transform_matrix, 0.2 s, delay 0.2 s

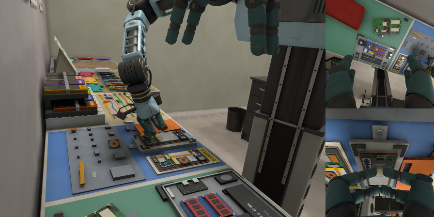R 251 -286 36, -36 11 -93, -31 -95 0, 9, tips 19 -12 109, 19 13 109, -19 7 106, -19 -7 106. L 449 22 350, 0 0 -100, 0 -100 0, 112, tips 19 66 131, 19 -66 131, -19 -66 131, -19 66 131. Base. Camera 726 201 356, -68 -66 -32, -71 70 7
right matrix: 0.881 -0.312 -0.355 0.251 -0.291 -0.950 0.112 -0.286 -0.372 0.004 -0.928 0.036; gripper: 0.009; thumb: 0.019 -0.012 0.109; index: 0.019 0.013 0.109; middle: -0.019 0.007 0.106; ring: -0.019 -0.007 0.106
left matrix: 1.000 0.000 -0.001 0.449 0.000 -1.000 0.002 0.022 -0.001 -0.002 -1.000 0.350; gripper: 0.112; thumb: 0.019 0.066 0.131; index: 0.019 -0.066 0.131; middle: -0.019 -0.066 0.131; ring: -0.019 0.066 0.131
base: 0.000 0.000 0.000

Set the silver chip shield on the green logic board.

right matrix: 0.878 -0.321 -0.355 0.250 -0.298 -0.947 0.118 -0.285 -0.374 0.002 -0.927 0.030; gripper: 0.000; thumb: 0.019 -0.008 0.106; index: 0.019 0.006 0.104; middle: -0.019 0.008 0.105; ring: -0.019 -0.007 0.105
left matrix: 1.000 0.000 0.000 0.449 0.000 -1.000 0.002 0.022 0.000 -0.002 -1.000 0.350
